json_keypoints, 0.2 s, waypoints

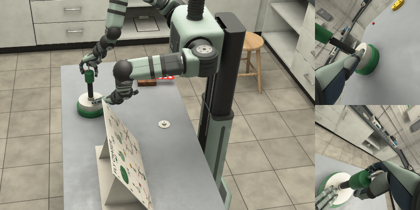R 479 -174 215, -1 2 -100, 83 -56 -2, 55, tips 13 6 105, 20 73 106, 5 74 105, -8 33 55. L 401 -89 47, 5 -5 -100, -67 74 -7, 25, tips 47 -87 62, 23 -120 82, 4 -129 86, -15 -122 82. Base. Camera 547 1464 1292, -19 -77 -61, -98 21 4
{"right": {"points": [479.9, -176.4, 335.1, 448.1, -152.4, 215.8, 510.2, -194.9, 214.4], "thumb": [12.9, 5.6, 105.0], "index": [19.8, 73.2, 105.6], "middle": [5.3, 73.7, 105.4], "ring": [-8.3, 33.5, 55.2]}, "left": {"points": [395.2, -83.1, 167.0, 386.2, -72.4, 45.7, 416.2, -105.3, 48.8], "thumb": [47.0, -87.3, 62.3], "index": [22.7, -120.2, 81.5], "middle": [3.6, -128.8, 85.6], "ring": [-15.1, -121.9, 81.9]}, "base": [0.0, 0.0, 0.000]}

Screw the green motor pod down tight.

{"right": {"points": [483.8, -178.4, 334.5, 445.9, -169.4, 214.9, 519.9, -182.9, 214.1], "thumb": [13.0, 5.5, 105.0], "index": [19.8, 73.0, 105.6], "middle": [5.3, 73.9, 105.4], "ring": [-8.3, 33.5, 55.3]}, "left": {"points": [398.7, -84.0, 155.9, 388.8, -72.7, 36.0, 408.9, -94.9, 35.9], "index": [22.7, -120.1, 81.7], "middle": [1.9, -104.4, 104.1], "ring": [-15.1, -121.0, 82.4]}}
